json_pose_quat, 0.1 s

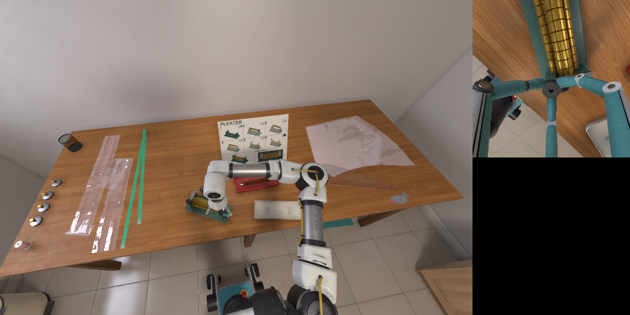R 453 -1 895, 0 0 -100, 28 -96 0, 19, tips 0 -16 197, 14 7 198, -14 9 198. Camera 162 -20 1764, 57 -12 -82, -20 -98 0
{"arm": {"position": [0.453, -0.001, 0.895], "rotation": [0.002, 0.990, 0.144, -0.001], "gripper": 0.019, "thumb": [0.000, -0.016, 0.197], "index": [0.014, 0.007, 0.198], "middle": [-0.014, 0.009, 0.198]}}

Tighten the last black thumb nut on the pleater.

{"arm": {"position": [0.453, -0.001, 0.896], "rotation": [0.001, 0.985, -0.171, -0.003], "gripper": 0.015, "thumb": [0.000, 0.006, 0.189], "index": [-0.018, -0.005, 0.184], "middle": [0.014, -0.011, 0.184]}}
